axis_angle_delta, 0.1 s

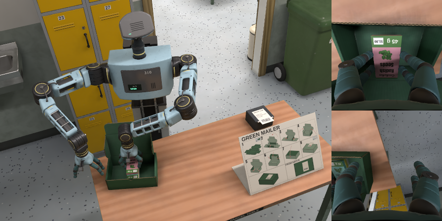R 445 -297 937, 0 0 -100, 1 -100 0, 112, tips 19 -66 131, 19 65 131, -19 66 131, -19 -66 131. L 391 -91 906, 0 0 -100, 0 -100 0, 53, tips 18 34 131, 19 -35 131, -19 -35 131, -19 34 131. Base. Camera 1525 137 2223, -76 -2 -65, 4 100 -8

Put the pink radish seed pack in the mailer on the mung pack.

right position: 0.1 0.0 0.0; thumb: 0.0 0.1 0.0; index: 0.0 0.0 0.0; middle: 0.0 0.0 0.0; ring: 0.0 0.1 0.0
left position: -0.9 -0.6 -4.0; rotation: -0.99 0.11 0.06 0.2; gripper: 3.8; thumb: 0.0 -0.7 -0.1; index: 0.0 1.0 -0.1; middle: 0.0 0.9 -0.2; ring: 0.0 -0.9 -0.1
base: 0.0 0.0 0.0
